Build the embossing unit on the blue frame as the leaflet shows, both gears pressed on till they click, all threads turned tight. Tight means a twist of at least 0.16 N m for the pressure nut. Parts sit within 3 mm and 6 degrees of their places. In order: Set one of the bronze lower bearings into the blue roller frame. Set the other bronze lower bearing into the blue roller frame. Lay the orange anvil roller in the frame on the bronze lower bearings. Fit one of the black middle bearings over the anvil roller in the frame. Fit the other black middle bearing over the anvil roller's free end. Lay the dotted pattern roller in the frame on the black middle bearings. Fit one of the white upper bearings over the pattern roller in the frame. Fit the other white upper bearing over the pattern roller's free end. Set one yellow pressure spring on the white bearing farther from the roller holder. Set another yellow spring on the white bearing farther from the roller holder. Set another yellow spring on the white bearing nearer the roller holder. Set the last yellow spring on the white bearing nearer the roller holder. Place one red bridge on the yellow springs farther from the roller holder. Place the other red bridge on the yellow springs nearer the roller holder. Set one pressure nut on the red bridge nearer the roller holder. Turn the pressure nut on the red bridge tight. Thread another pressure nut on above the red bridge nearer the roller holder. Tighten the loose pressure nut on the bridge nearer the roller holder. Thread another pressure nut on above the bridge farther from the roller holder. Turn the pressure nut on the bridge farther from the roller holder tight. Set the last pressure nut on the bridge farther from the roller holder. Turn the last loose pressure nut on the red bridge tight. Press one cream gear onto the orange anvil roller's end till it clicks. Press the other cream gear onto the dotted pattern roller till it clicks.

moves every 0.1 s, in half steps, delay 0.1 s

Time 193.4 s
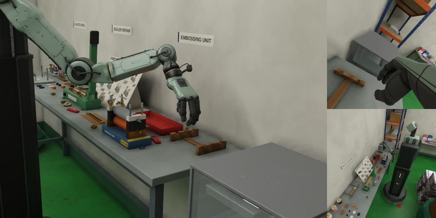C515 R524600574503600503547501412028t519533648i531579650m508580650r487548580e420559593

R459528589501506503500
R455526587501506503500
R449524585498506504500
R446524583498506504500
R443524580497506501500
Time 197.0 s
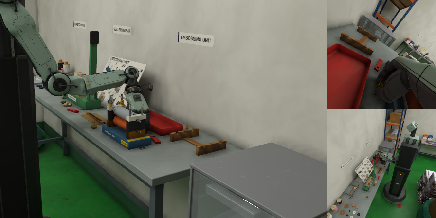C515 R479629627502600494533494406014t520538649i531572650m508570650r487548580e389576614

Rt500505500i500494500m500494500
Rt500502499i499497499m500499499
Rt500507497i499496498m499497498r500500499
Rt501513496i498495498m499496497r500500496
Rt502516495i499493497m499494497
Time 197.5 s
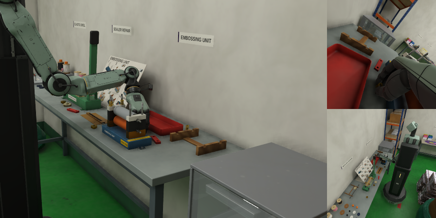C515 R479629627502600494533494406006t520541649i531566650m508566650r487548579e389576614

Rt502514496r500500496
Ri498492497m500493497r500500497
Rr500500497
Rt501513496r500501497
Rr500501497
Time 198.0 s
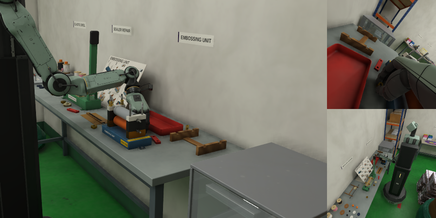C515 R479629627502600494533494406004t520543648i531567650m508565649r487548574e389576614

R500498500
R500484500r500501497
R502464501
R505442498502496501500
R509424495504492500500m500495498r500501498
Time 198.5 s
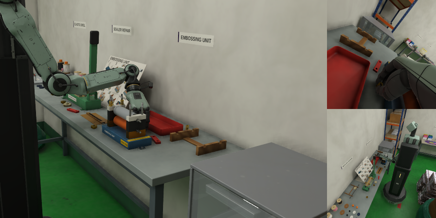C515 R479625627502600494533494406004t520543648i531567650m508565649r487550569e390576614

R512412488507484499500
R515406480508478497500
R515404472509474495500
R513402466508470492500
R506404461502470490500
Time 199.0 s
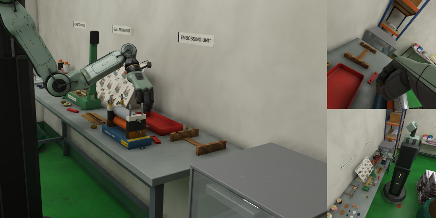C515 R483601624504600502549499413004t520543648i531567650m508565650r487551567e390576611

R500412456500472491500
R494430445495474496500
R490452432491476500500
R489480425489480506500
R490502428488484508500
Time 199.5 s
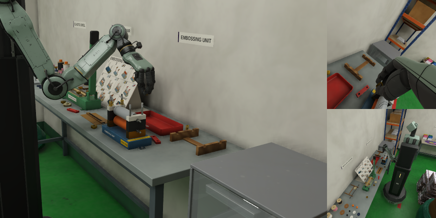C515 R482579609509600502570495429004t520543648i531567650m508565650r487551567e389578605

R493516451490490507500
R495520476494496504500
R497514492
hold
hold
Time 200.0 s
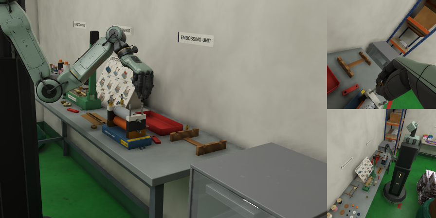C515 R480582598504600496576494435004t520543648i531567650m508565650r487551567e386580600

hold
R498504499
R498508499
R497510501
R497510501
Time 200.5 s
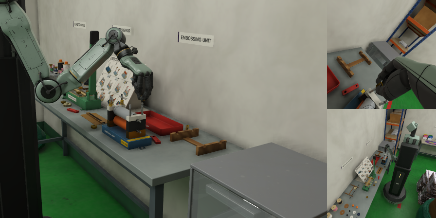C515 R480583598504600496576494435004t520543648i531567650m508565650r487551567e386580600

R498512499
R500512500
R500510500
R500510500
R500512500
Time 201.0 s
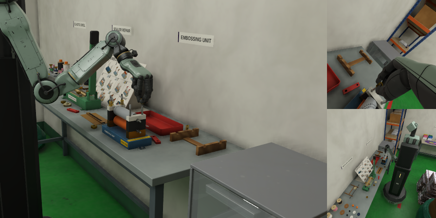C515 R480587598504600496576494435004t520543648i531567650m508565650r487551567e384581600

R500512500
R500510500
R498510499
R498512499
R500512500
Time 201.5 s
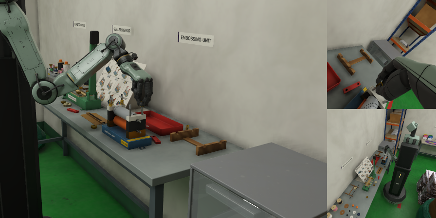C515 R480590598504600496576494435004t520543648i531567650m508565650r487551567e382581599

R500510500
R500510500
R500510500
R500512500
R500512500
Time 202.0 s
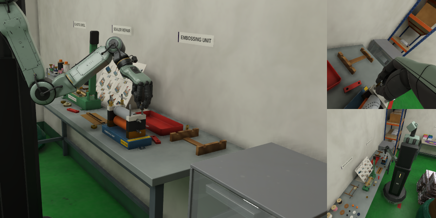C515 R480593598504600496576494435004t520543648i531567650m508565650r487551567e380582599

R500510500
R500510500
R499512502
R497512501
R498510499t500511497i499493498r500501500
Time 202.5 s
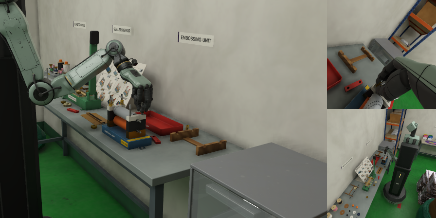C515 R480596598504600496576494435004t520543648i531567650m508565650r487551567e379582599

R500506500t500505499i500497499m500498499
Rt500499500i499500500m500501500r500499500
R500500500i499501500r500499500
Rt500499500i499501500m500501500
Ri500501500m500501500
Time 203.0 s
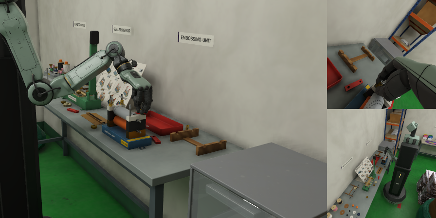C515 R480597598504600496576494435007t520541649i531568651m508567650r487551567e378582598

Rt500498500i500502500m500502500
Rt500494499i500507499m500508499r500499502
Rt500490499i500513499m500513499r500499506
Rt500492500i500509499m500510500r500498509
Rt500496501r500499509
hold
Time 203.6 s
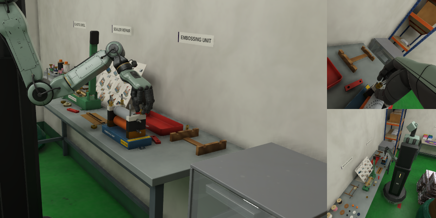C515 R480597598504600496576494435027t520533648i531580650m508579649r487549573e378582598

Rt500501500i500499500r500500503
Rr500500502
hold
hold
R502474501
R503448503
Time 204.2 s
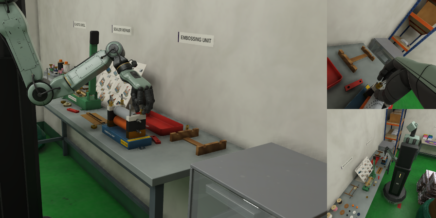C515 R480597598504600496576494435028t520533649i531579650m508580650r487548580e378582598

R516440509499498497500
R534448517500498496500t500501500m500498500
R557462525501498492500i500501500m500499500
R575478533500496489500t500505499i500499500m500498499r500500499
R583490539499494488500t500501500i500500501m500499500r500499500
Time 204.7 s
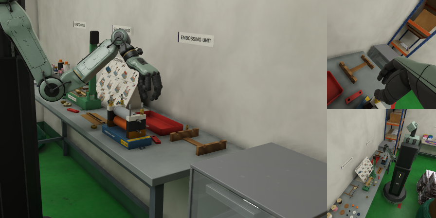C515 R490583602509599496577490437026t520534649i531579650m508578650r487548580e389579602

R584500543500494489500i500501500r500500501
R579514548501494492500t500504499i500499499m500498499r500500499
R576528551500494496500t500500501i500498500m500499500r500501500
R571542553498492499500t500502500i500498500m500499500
R563552556497490501500t500506499i500496500m500497500r500500497
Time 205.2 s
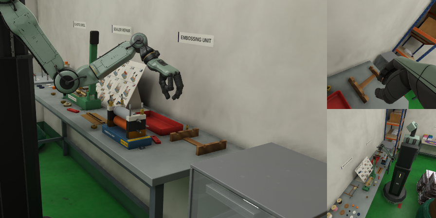C515 R512587615515599496580486441022t520537648i531578650m508577649r487549579e402572608

R557556560499490502500t500499500i500499500m500500501r500499500
R553560563500490504500r500500501
R545562566500490504500r500500502
R538564567501490503500
R530564566500488504500
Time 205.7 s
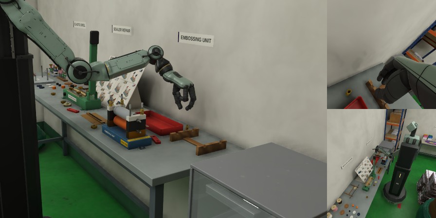C515 R527603633510599496585489449022t519536649i531577650m508576650r487548580e412563615

R522562564502488505500
R514556557503490503500
R506546546503492503500
R501528527
hold
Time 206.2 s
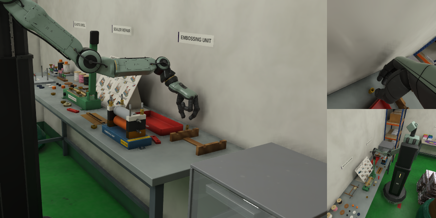C515 R531617648505600497590494457022t519535649i531577650m508576650r487548580e420552623

hold
hold
hold
hold
R499516502500498500500
R499532502
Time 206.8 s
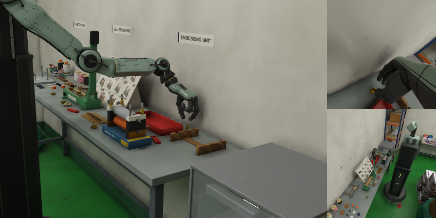C515 R531618648506600498590494457022t519535649i531577650m508576650r487548580e421552623

R498538499
R500536500
R503532499500500500500
R503524499
R500514500
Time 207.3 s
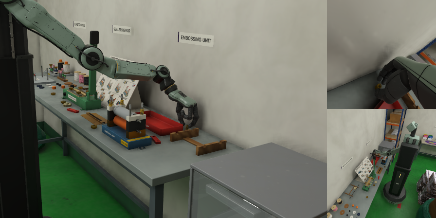C515 R531627648505600497590494458022t519535649i531577650m508576650r487548580e423549624

hold
R500498500
Rt500502500i500499500m500497499
Rt500505500i500496500m500494499
Rt500505500m500494500
